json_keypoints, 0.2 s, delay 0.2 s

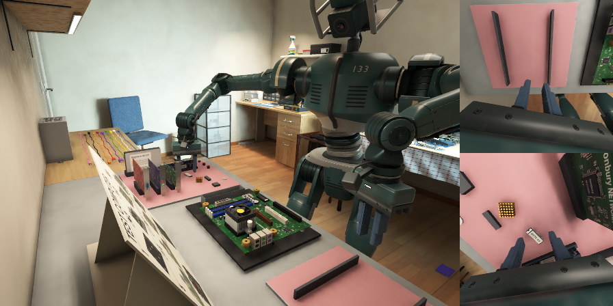R 347 -490 37, -2 -4 -100, 85 -53 0, 49. L 476 229 131, -1 1 -100, -52 -85 0, 24. Base. Camera 1000 319 443, -71 -63 -31, -66 75 1
{"right": {"points": [349.2, -486.0, 157.1, 317.3, -472.1, 37.1, 376.1, -508.9, 37.3]}, "left": {"points": [476.9, 227.9, 251.0, 464.7, 209.9, 130.9, 487.6, 247.2, 131.0]}, "base": [0.0, 0.0, 0.000]}

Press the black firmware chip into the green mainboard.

{"right": {"points": [344.4, -491.0, 160.0, 309.6, -486.1, 40.1, 378.5, -494.9, 39.9]}, "left": {"points": [477.0, 227.8, 251.0, 464.8, 209.8, 131.0, 487.6, 247.2, 131.1]}}
